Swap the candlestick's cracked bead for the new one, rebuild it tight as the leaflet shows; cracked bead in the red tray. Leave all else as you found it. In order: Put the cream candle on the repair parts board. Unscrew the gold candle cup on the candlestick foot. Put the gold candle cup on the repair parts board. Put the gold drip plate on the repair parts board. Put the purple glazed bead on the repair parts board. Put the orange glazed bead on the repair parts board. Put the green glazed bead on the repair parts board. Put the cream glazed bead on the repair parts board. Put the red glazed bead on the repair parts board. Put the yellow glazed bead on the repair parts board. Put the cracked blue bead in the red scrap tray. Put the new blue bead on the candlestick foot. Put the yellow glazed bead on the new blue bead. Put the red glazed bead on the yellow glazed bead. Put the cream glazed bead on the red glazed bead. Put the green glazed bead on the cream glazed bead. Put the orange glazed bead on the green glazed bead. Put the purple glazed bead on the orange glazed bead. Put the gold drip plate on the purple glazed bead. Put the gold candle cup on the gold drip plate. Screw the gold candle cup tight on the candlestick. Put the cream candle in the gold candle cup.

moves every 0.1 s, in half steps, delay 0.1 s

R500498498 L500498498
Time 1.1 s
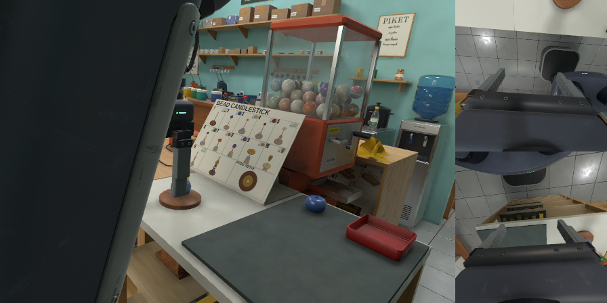C515 R477543349500600500434500575110e491474273 L416538413500600500566500425110e380476344

R500494498 L500494498
R500484498e500486500 L500484498e500486500
R498470498e500468500 L501470496e500468498
R499456496e500456498 L499456496e500456498
R501448496e500456498 L499446496e498456500
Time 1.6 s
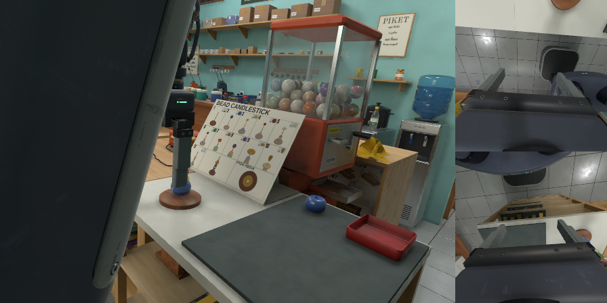C515 R477538349500600500434500575110e491471273 L416533413500600500566500425110e381473344

R500448498e500456498 L500446498e498458500
R500452498e500458500 L500452498e500458500
R500456498e500458500 L500456498e500458500
R501456496e500456500 L500456498e500456500
R499458496e500458500 L500456498e500458500
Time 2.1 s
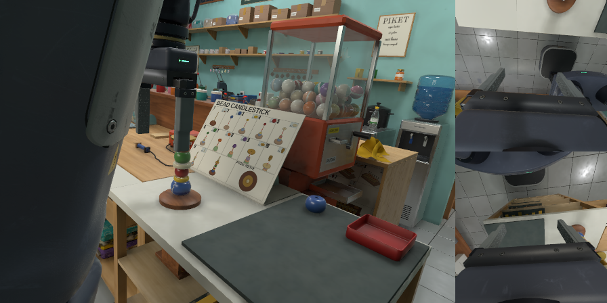C515 R477525349500600500434500575110e491459273 L416520413500600500566500425110e380461344

R498458498e500458500 L498458498e500458500
R500456498e500458500 L498456498e500458500
R500458498e500458500 L501458496e500458498
R501460496e500458500 L501458496e500458500
R501468496e500458500 L501466496e500458500
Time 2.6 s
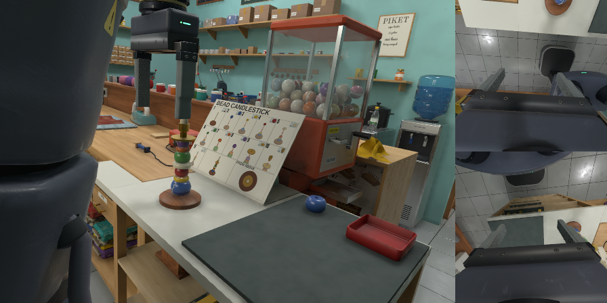C515 R477514349500600500434500575110e491448273 L416509413500600500566500425110e380450344

R500482498e500470500 L500480498e500470500
R498494498
hold
hold
hold
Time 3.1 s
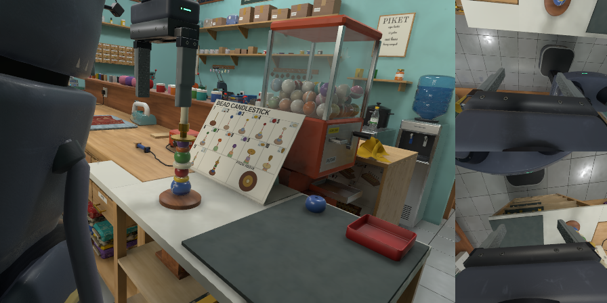C515 R477511349500600500434500575110e491442273 L416506414500600500566500425110e380444344

hold
B500503500
B500513500
B500526500
B499540500
B499550500
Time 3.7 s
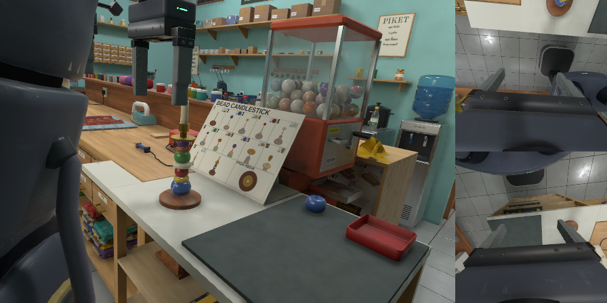C515 R474511352500600500434500575110e488442277 L413505417500600500566500425110e377444348

B499558500
B499562500
B499563500
B499558500
B499554500
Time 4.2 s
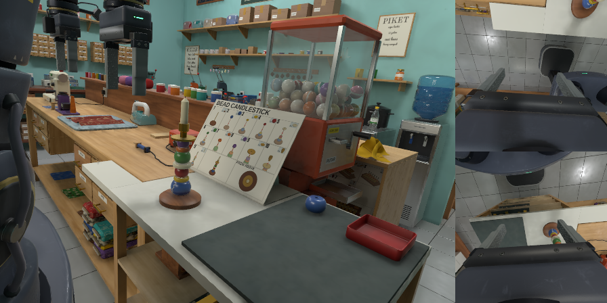C515 R453511376500600500434500575110e467442299 L392506440500600500566500425110e357444370

B500543500
B500531500
B500518500
hold
R503498494
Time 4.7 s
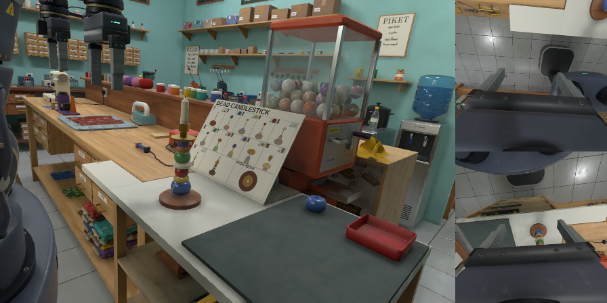C515 R439511391500600500434500575110e454442314 L378506455500600500566500425110e343444385

hold
hold
hold
hold
hold
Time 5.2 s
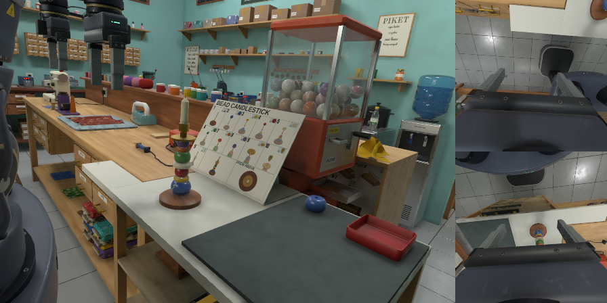C515 R439511391500600500434500575110e454442314 L379506455500600500566500425110e343444385

R514500512500508500494 L515504496501506496500
R530500531500516500482 L529512494501514492500
R549502551500524500500 L548522493500524486500
R561502565500530500469 L560526492500528484500
R568504572500534500500 L568530492501532482500
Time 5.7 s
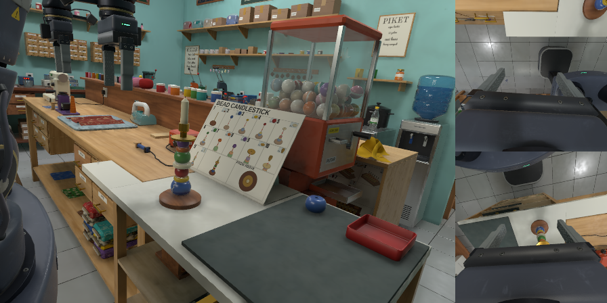C515 R445511397500600500442500582103e454443320 L384508454505600500558497419110e343444386

R570504573502536500478 L568528490501532480500
R572504575502536498500 L568528488501534480500
R570502575502536498488 L568528488503534480500
R566502572502534498500 L566530489501532480500
R563502568502532500496 L566528489501532480500
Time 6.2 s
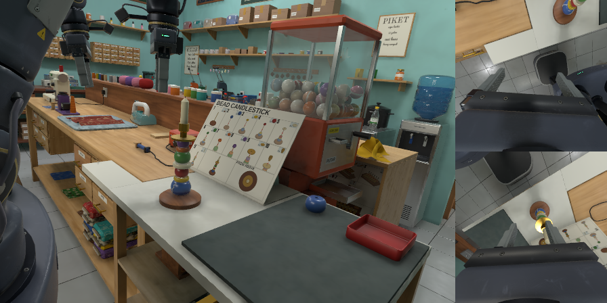C515 R463512417500600500471500596054e457451339 L402517452521598496531490405110e345444392

R549502551500524500500 L566528487501532480500
R532502531500516500500 L566528487501532480500
R514498514502508498500 L567528485501532480500
R506498503 L566528487503532480500
L566528487503532480500
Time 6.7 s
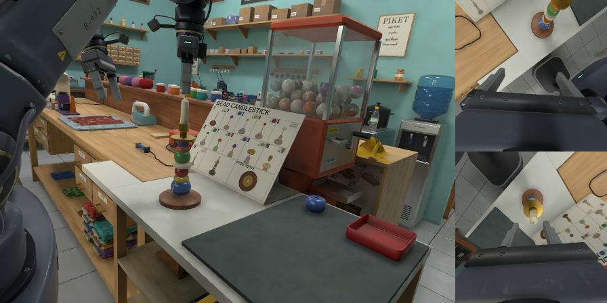C515 R475513430500600500490500600050e459460353 L420525450536592488499487401110e351445401

R501498496500500500500 L564528487501532480500
L564526487501532480500
L564526487501532480500
L566528487501532480500
L564528487501532482500
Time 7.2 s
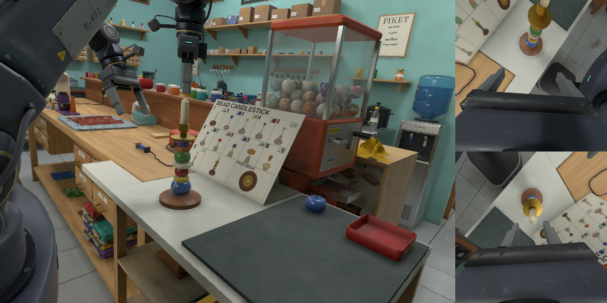C515 R475513430500600500490500600050e459460353 L438533447547585476467491406110e360447413

L563526487503532482500
L556524488503528482500
L544518490500522486500
L529512492499516490500
L515504494
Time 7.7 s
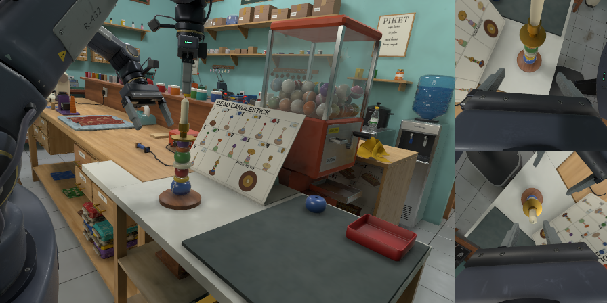C515 R475513430500600500490500600050e459460353 L453540445551578463443499418110e370454425

hold
hold
R499500496
hold
hold
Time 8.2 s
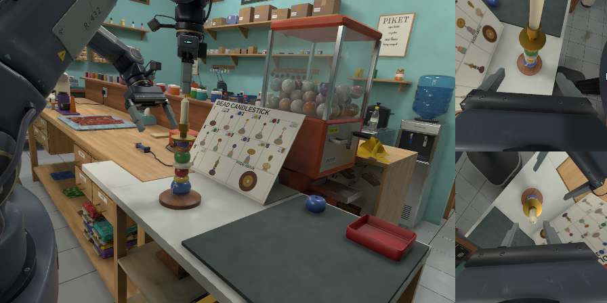C515 R475513430500600500490500600050e459460353 L455541445551577461440500420110e371455427

hold
hold
R501496496 L499498496
L499498494
hold
R499498496
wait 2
R496514499500500500495 L505520495500500500481
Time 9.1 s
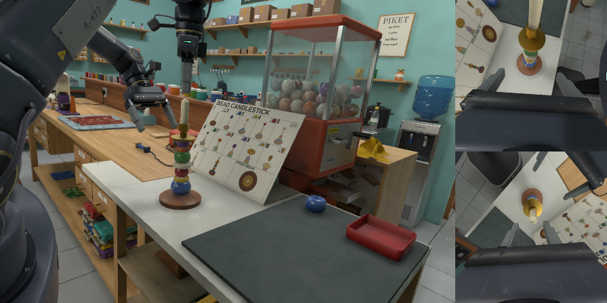C515 R475512429500600500490500600050e459460353 L455541444551577461440500420110e371455427

R493532505500500500485 L512548490502500500460
R495546505 L518578486500500500460
R498552500500500500484 L523596483500500500460
R501542496 L525606481
R501526496 L527606480502498500460
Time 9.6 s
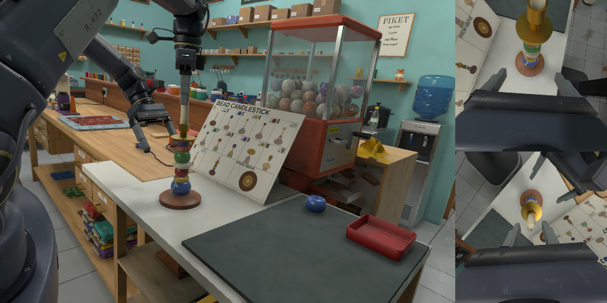C515 R474521431500600500490500599038e459461353 L459556442551576461440500420096e376461434

R501512496 L527600478502498500460
R499504496502500500480 L527586478502498500460
L521562483502500500460
L514538488
L505516493500500498500
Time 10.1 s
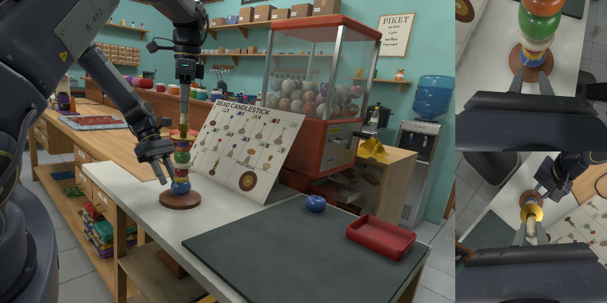C515 R474525431500600500490500600019e460461353 L466580437551577462441500420024e386475445

hold
R500498498500500500495
hold
R501498496
hold
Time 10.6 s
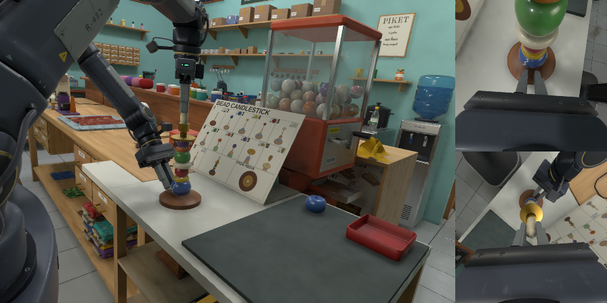C515 R474525431500600500490500600019e460461353 L466582437552576462441500420012e387477446

L500504498
L500508498
L500508498
L500508498
hold
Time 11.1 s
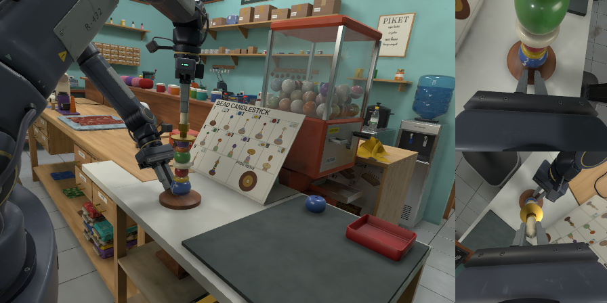C515 R474525431500600501490499599019e460461353 L466583437552576462440500420012e387478446

hold
R500476498 L500510498
R503454496 L500514498
R511450493500504500500
R525462492500508500500
R553492485500514500500
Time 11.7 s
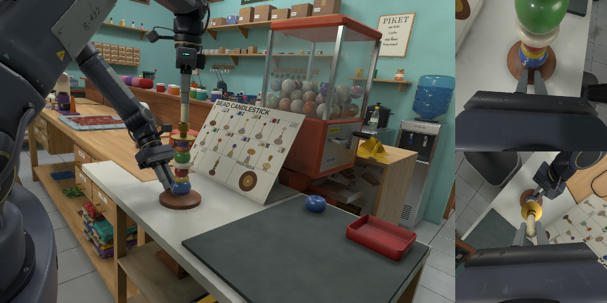C515 R474518430500600500491500600019e459461353 L466583437552576462440500420012e387478447

R574520478500518500500
R587542474500520500500
R589552474500522500500
R591560473500524500500
R587562474500524500500
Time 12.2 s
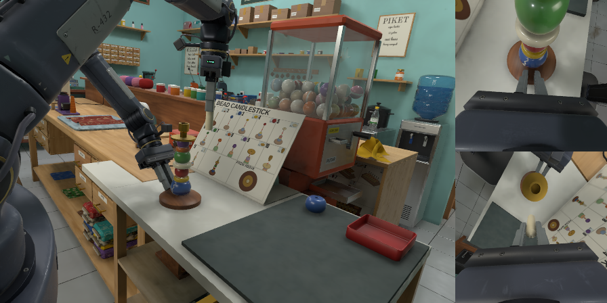C515 R493524425500600500507500600019e467463352 L466583437552576461440500420012e387478447

R587562474500524500500
R585564474500524500500
R584566476500522498500
R584570476500522498500
R580570477502522500500
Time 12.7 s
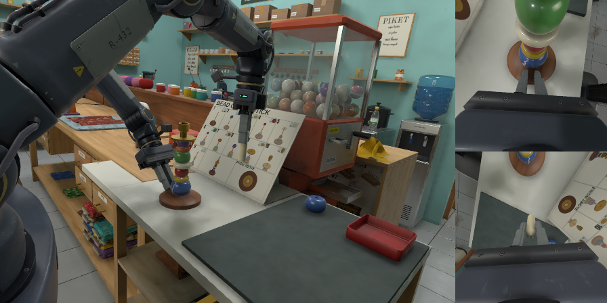C515 R516542419500600500529501596019e478470352 L466583437552576461440500420012e387478447

R580574475502524500500
R574580478500522500500
R561584482500518498500
R540582488500512498500
R523572491500506498500
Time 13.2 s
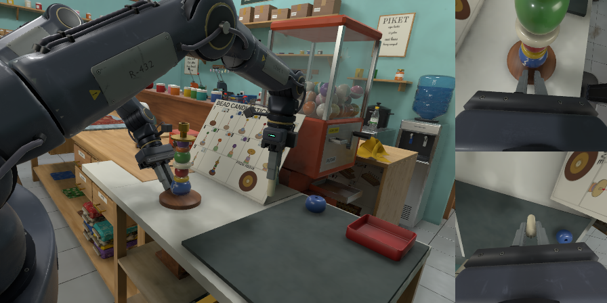C515 R536562414499600500547500588019e489484355 L466583437552576461440500420012e387478447

R508550497500502500500
R500530498
R498512500
hold
hold
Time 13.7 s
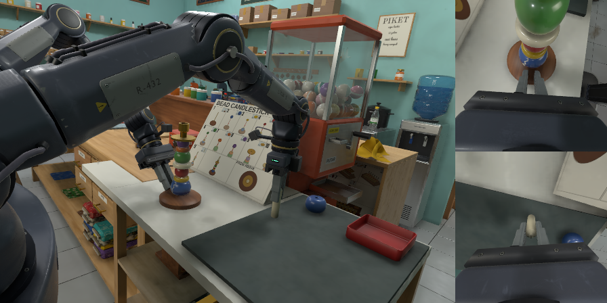C515 R539574413500600500550500587019e491490356 L466583437552576461440500420012e387478447

R500500498
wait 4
R500500500
hold
hold
hold
R498500498502500500513
hold
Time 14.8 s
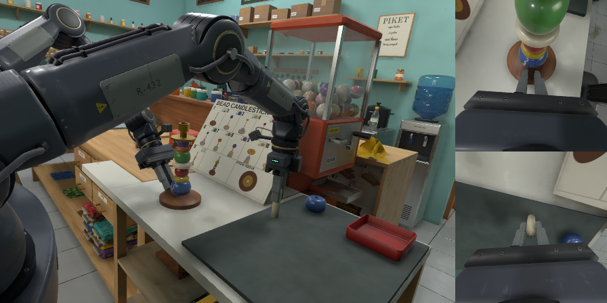C515 R539574413500600500550500587019e491491356 L466583437552576461440500420012e387478447

R498500500500500500500
hold
hold
hold
R500486498
